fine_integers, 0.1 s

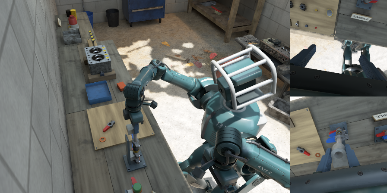R 485 -53 1057, 0 0 -100, -4 100 0, 33. L 329 332 1155, 0 0 -100, 0 -100 0, 110. Base. Camera 642 637 1844, -22 -73 -65, -96 29 0
48513,-5294,105682,-657,31400,-78,3333,32885,33218,115519,31405,21,8,11000,0,0,0

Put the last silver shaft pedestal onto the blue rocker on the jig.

48353,-5143,104682,-659,31419,-48,2079,32871,33189,115533,31404,17,10,11000,-7,-9,-1
